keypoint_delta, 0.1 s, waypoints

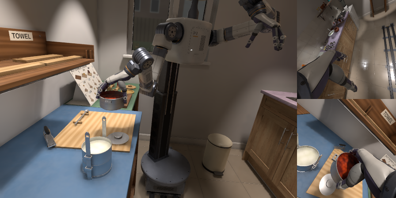R -138 255 678, -9 100 0, -100 -9 2, 96, tips 16 -8 123, 22 114 120, 3 111 125, -13 109 120, -28 103 103. L 499 -22 745, 0 100 0, -57 0 82, 96, tips 15 12 123, 21 -106 124, 4 -106 125, -13 -107 122, -28 -104 102. Base. Camera 495, 3 34 94, 100 -8 0

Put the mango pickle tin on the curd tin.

R493488470494500496505500501t493520501i497475507m502479502r503489502l500500500 L501500500499500501499500501 B500500501
